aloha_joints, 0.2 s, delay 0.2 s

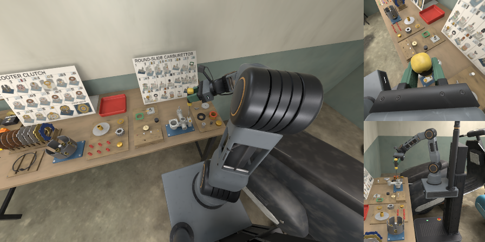R joints 30 4 122 62 76 -124, 434 -32 239, 37 78 -51, 90 -43 0, 33. Torso joints 460. Base. Head -17 54. Camera 10 145 650, 57 -17 -80, -29 -96 0
[0.528, 0.074, 2.130, 1.084, 1.322, -2.169, 0.35, 0.460, 0.000, 0.000, 0.000, -0.295, 0.935]

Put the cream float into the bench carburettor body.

[0.522, -0.026, 2.249, 1.194, 1.162, -2.119, 0.00, 0.459, 0.000, 0.000, 0.000, -0.294, 0.935]
